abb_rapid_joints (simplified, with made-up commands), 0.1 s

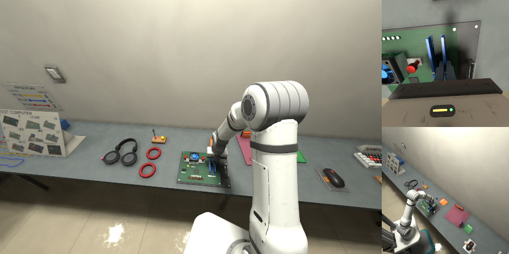R joints -30 33 121 -1 25 12, 448 225 46, 1 0 -100, 32 -95 0, 5. Torso joints 517. Head 24 43. Camera 0 184 734, 67 30 -68, 41 -91 0
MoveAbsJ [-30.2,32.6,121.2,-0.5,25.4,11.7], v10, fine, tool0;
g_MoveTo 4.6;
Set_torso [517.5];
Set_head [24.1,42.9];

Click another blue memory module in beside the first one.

MoveAbsJ [-30.2,32.5,120.7,-0.4,26.5,11.6], v20, fine, tool0;
g_MoveTo 19.6;
